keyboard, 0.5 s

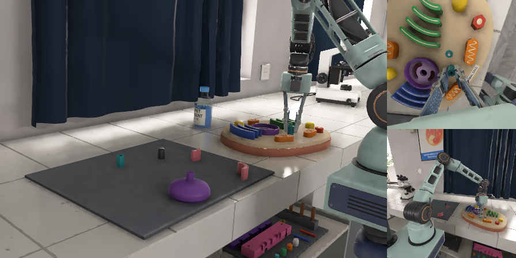R 354 326 1351, 0 100 0, 95 0 -30, 19. Base. Camera 400, 1 25 97, 100 -5 0

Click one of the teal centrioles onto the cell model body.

> f11 x18
